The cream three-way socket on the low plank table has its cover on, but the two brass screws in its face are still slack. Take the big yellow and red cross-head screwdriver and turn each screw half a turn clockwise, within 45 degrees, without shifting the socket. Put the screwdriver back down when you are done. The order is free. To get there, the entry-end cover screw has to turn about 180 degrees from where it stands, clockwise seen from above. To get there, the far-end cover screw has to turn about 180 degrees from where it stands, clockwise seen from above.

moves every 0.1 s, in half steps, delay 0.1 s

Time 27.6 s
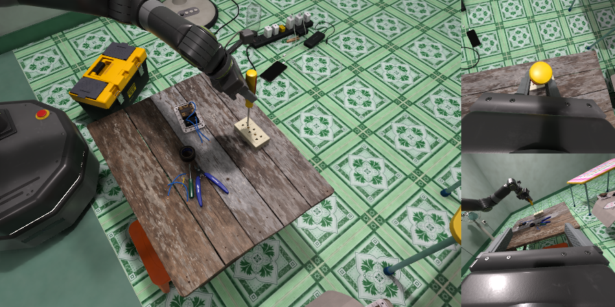C558 R403632263574507566561534428110e308628277 L511644386555582517530500404027e430605430

hold
L500500500
L500504500
L500508500502500498500
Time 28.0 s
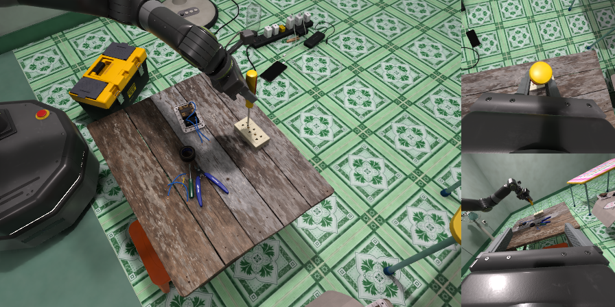C558 R403632263574507566561534428110e308628277 L511644386555582517529500404027e430606430

L498508500
L498504500500500500500
hold
hold
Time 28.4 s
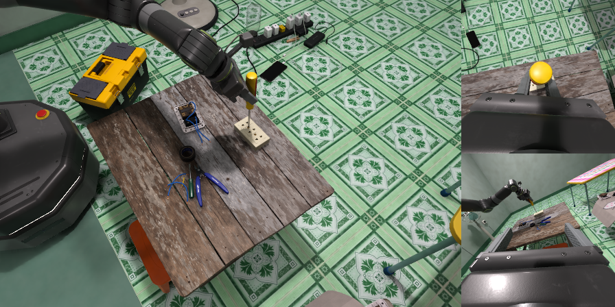C558 R402632263574507566561534428110e308628277 L511645386556581517529500404027e429607429

hold
L498502500500508500500
L498502500500518500500
L498502500500526500500
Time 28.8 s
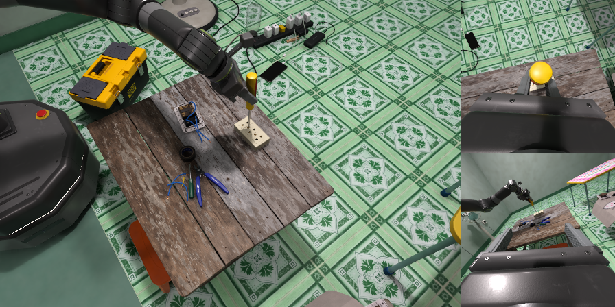C558 R403632263574507566561534428110e308628277 L511645386557581515525500403027e429607430

L498502498500530502500
L500502500500526502500
L500502500500522502500
L498502500500516500500
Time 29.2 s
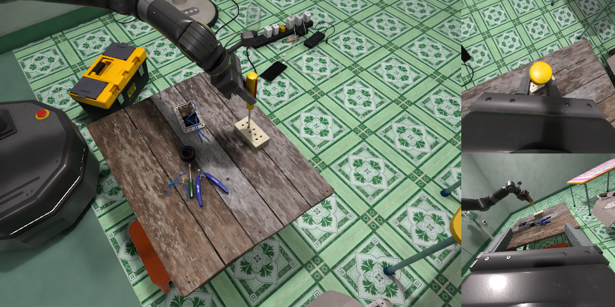C558 R402632263574507566561534428110e308628277 L511645385558581503505500400027e428603436

L498502500500510500500
hold
hold
hold
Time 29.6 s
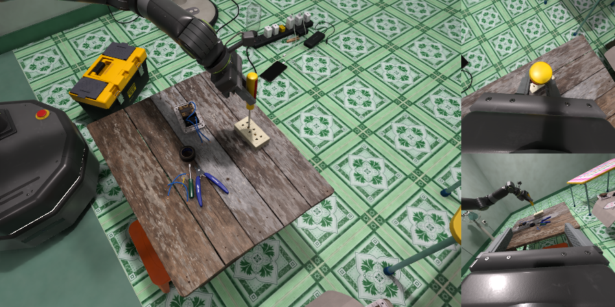C558 R403632263574507566561534428110e308628277 L511645385559581499499500400027e428601438

L497494503
L497488503500498500500
L498486502500480500500
L498486500500464500500
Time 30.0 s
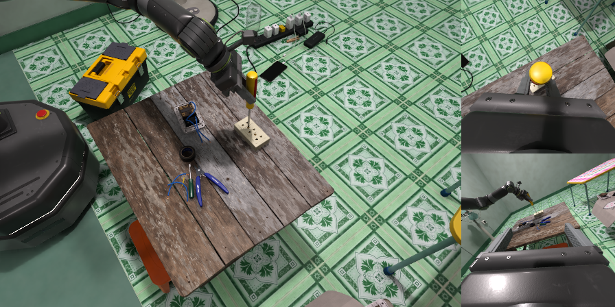C558 R403632263574507566561534428110e308628277 L511644386558581501501500400027e428600438

L498492498500474498500
hold
hold
L498496502500500500500
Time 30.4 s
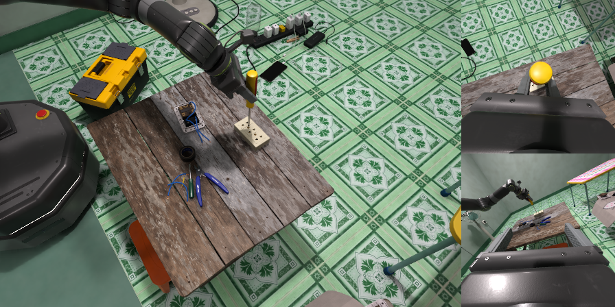C558 R403632263574507566561534428110e308628277 L511644386558581510517500401027e429603434

L498496500500498500500
L496496501500488500500
L496498501500478500500
L498502500500484500500
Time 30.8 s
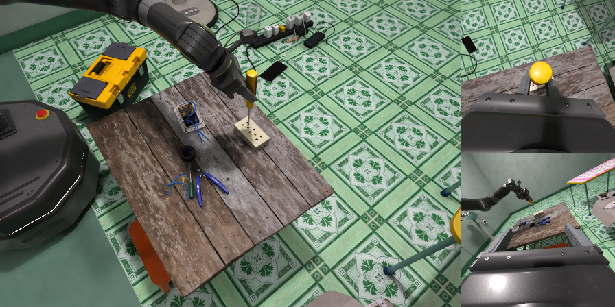C558 R403632263574507566561534428110e308628277 L511643386557581513523500403027e429604433

L498508500500494500500
L498508500
L498506500
L498502500
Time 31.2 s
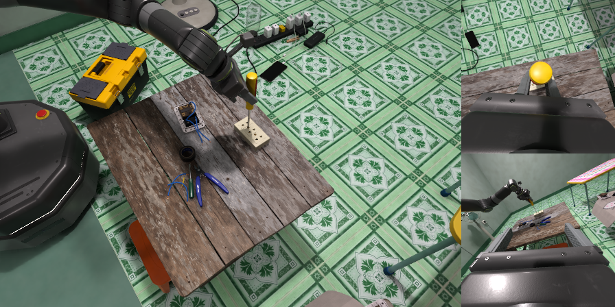C558 R403632263574507566561534428110e308628277 L511645386556581516528500404027e429607429

hold
hold
hold
L498498500
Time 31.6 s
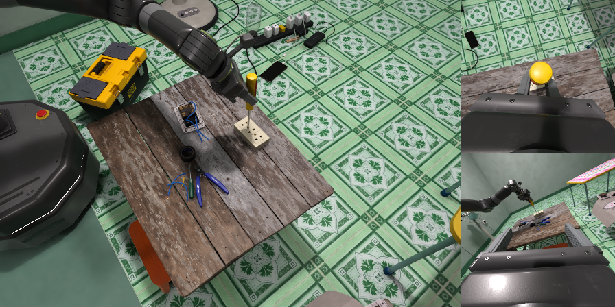C558 R403632263574507566561534428110e308628277 L511646386556581516528500404027e429607429

L498500500
hold
hold
L498502500500504500500
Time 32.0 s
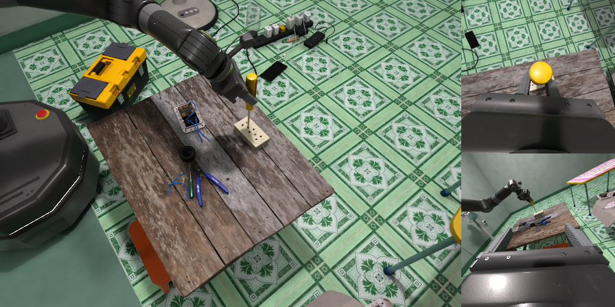C558 R402632263574507566561534428110e308628277 L511646386556581516528500404027e429607429

L496502499500510500500
L496504499500518500500
L496506499500526500500
L496506501500532502500
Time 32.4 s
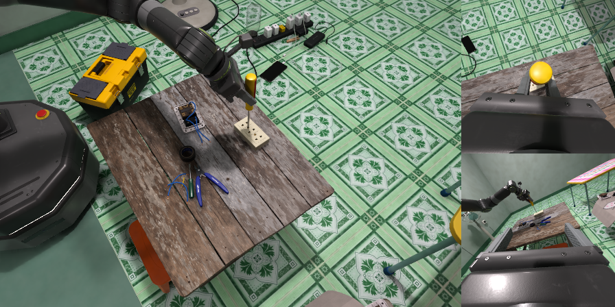C558 R402632263574507566561534428110e308628277 L511646385558581511518500402027e429606432

L498506500500536502500
L498506500500536502500
L498506500500536502500
L498506500500538502500
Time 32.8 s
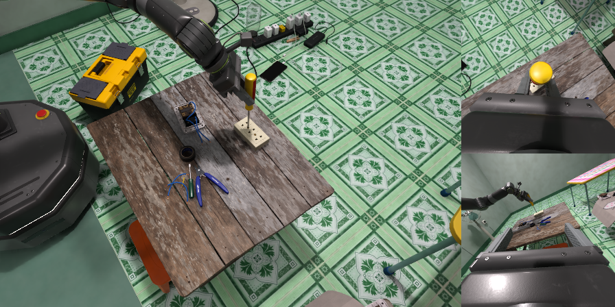C558 R402632263574507566561534428110e308627277 L511646385559581495491500400027e427600439

L498506500500538502500
L497506503500536502500
L497506503500536502500
L496506501502536502500
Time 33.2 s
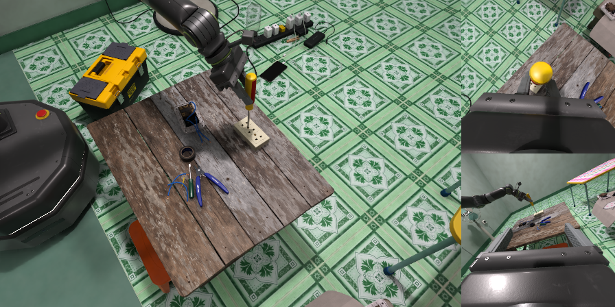C558 R402632263574507566561534428110e308627277 L511646385555581478464499407027e426594445

L498506500502536502500
L498506502502538502500
L497506503502538500500
L497506503502536500500
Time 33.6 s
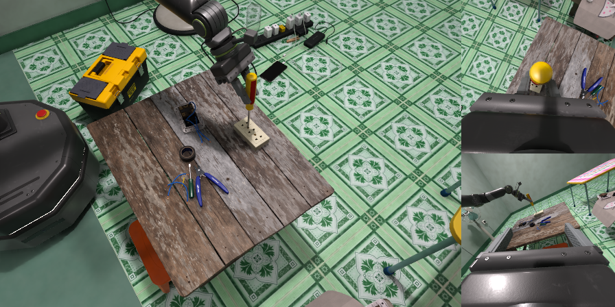C558 R402632263574507566561534428110e308627277 L511646384546581463439499421027e426590446

L498506502502536500500
L498506502502538500500
L498506500502536500500
L498506500504532499500
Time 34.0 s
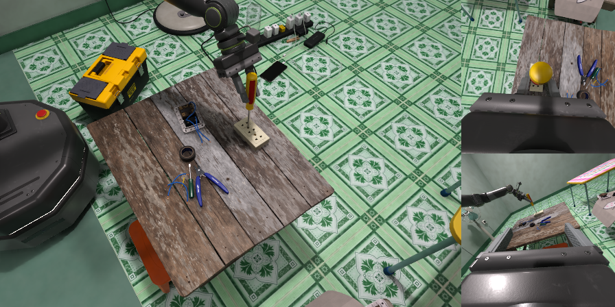C558 R402632263574507566561534428110e308627277 L511646384534581452419499441027e427591445

L496506501503528497500
L497506503502520498500
L497506503502514500500
hold
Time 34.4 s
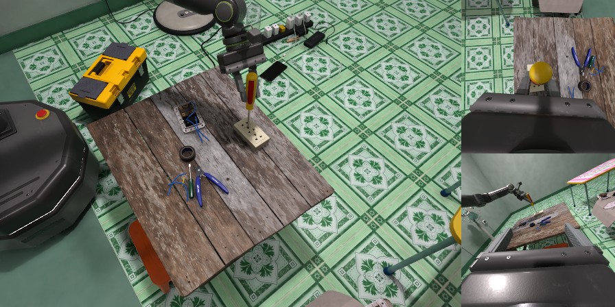C558 R402632263574507566561534428110e308627277 L510646384525581446410499457027e429592442

hold
hold
L498494498502500500500
L500484498502498500500
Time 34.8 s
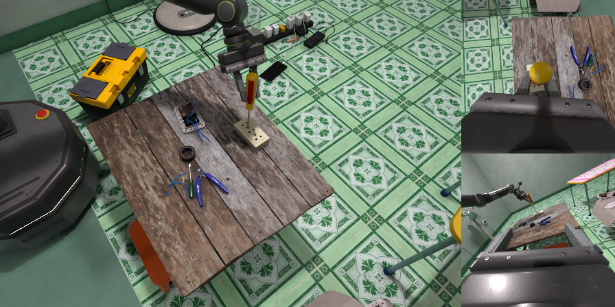C558 R403632263574507566561534428110e308627277 L510646384524581446409499458027e429593441

L500480498502486500500
L498486500500472498500
L498492502500456498500
L500496502498444500500
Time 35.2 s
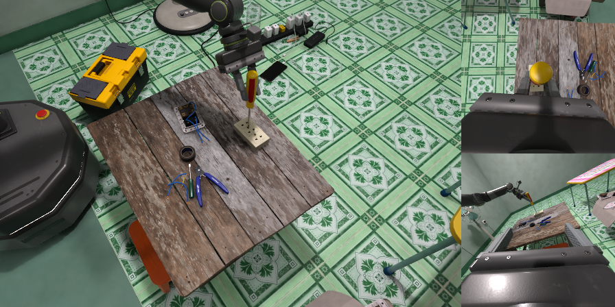C558 R403632263574507566561534428110e308628277 L510644384532581452417500445027e428590444

L500494502498440500500
L498496502500440500500
L498496502500438500500
L500498502498438500500
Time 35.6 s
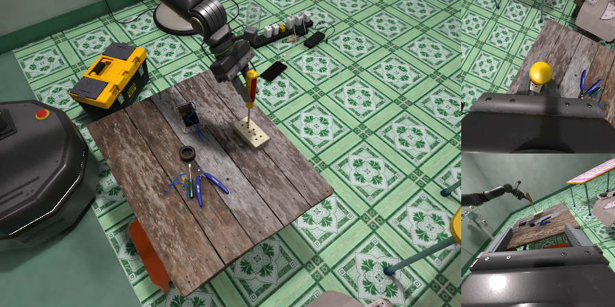C558 R402632263574507566561534428110e308628277 L511644384550581471449500414027e427588447

L501498504500438498500
L499498504500438498500
L497496505500438500500
L497496505500438500500
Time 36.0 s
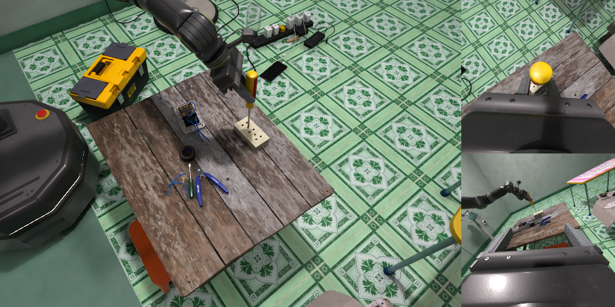C558 R403632263574507566561534428110e308628277 L511644385559581496494500400027e428597441

L499498504500438500500
L498498502500442500500
L496498501500456500500
L496498501500472500500
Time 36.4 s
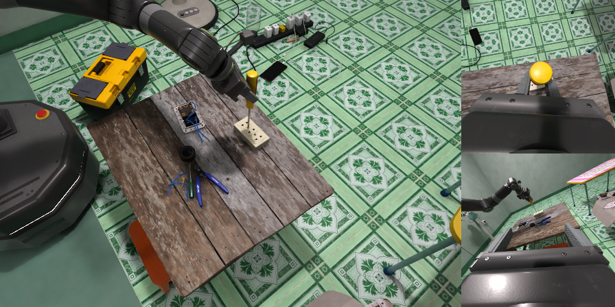C558 R403632263574507566561534428110e308628277 L511644385554581522538499407027e430607427

L497504503500486500500
L498508502
L498510500
L498506500
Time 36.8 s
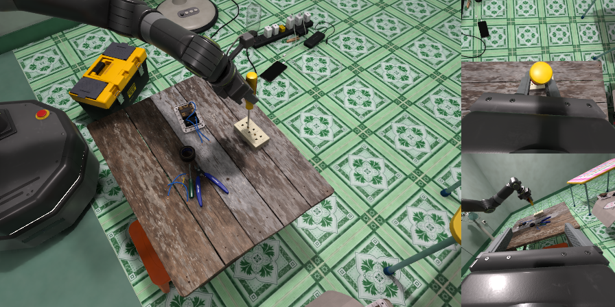C558 R403632263574507566561534428110e308628277 L511645386552581527546500411027e431610422

L498504500
hold
hold
L498502500500500500500
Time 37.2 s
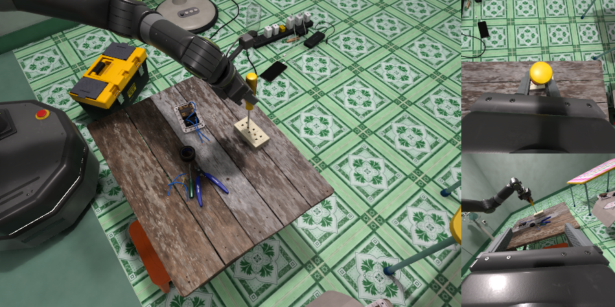C558 R402632263574507566561534428110e308628277 L511645386552581527546500411027e431610422

L498500500
hold
L500500502
L498502502
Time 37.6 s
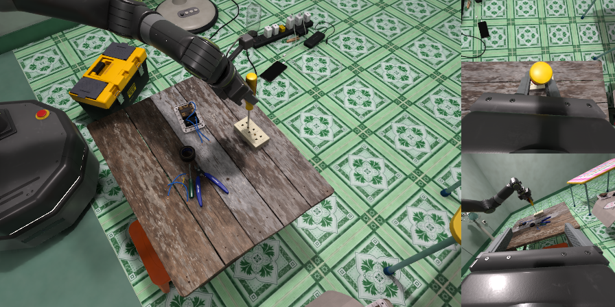C558 R403632263574507566561534428110e308628277 L511645386552581527546500411027e431610422

L498504500
hold
hold
hold
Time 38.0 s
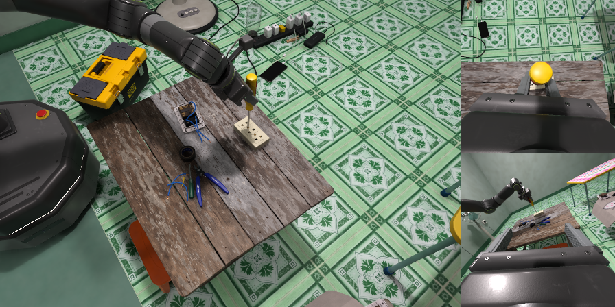C558 R403632263574507566561534428110e308628277 L511646386552581527546500411027e430611422

L498502500500506500500
L496502499500512500500
L496504499500518500500
L496506499500524500500
